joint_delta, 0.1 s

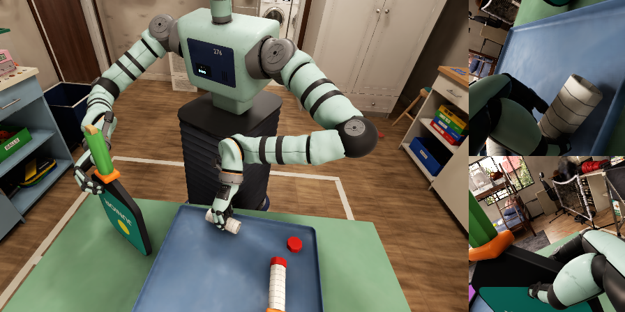R joints 57 32 -50 93 -159 29 -83, 589 68 186, 5 94 -34, 100 -5 0, 8, tips 13 28 104, 17 48 105, 3 49 106. L joints 51 73 -75 132 49 -101 119, 411 286 35, -3 25 -97, -99 -14 0, 17, tips 13 -17 104, 13 -58 106, 5 -36 58. Torso joints 191. Base. Camera 756 525 599, -66 -43 -62, -57 82 5

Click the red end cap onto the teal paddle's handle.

R500499499497500499499492t503533483i500478489m501489495 L520546535533534554477485t502479495i502520494m500500498
